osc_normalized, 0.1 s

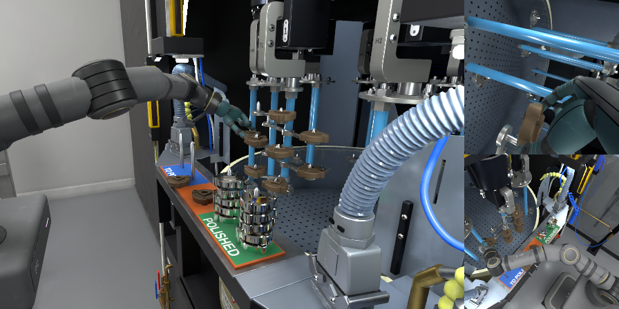R 680 172 980, 37 -71 -60, 89 46 0, 32, tips 11 8 104, 14 67 105, 6 37 52. Base. Camera 283 -549 1163, 41 86 -29, 90 -43 1

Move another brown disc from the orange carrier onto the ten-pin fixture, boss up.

[0.030, -0.048, -0.001, 0.000, 0.000, 0.000, 0.59, 0.000, 0.000, 0.000, 0.000, 0.000, 0.000, 0.000, 0.000, 0.000, 0.000, 0.000, 0.000]
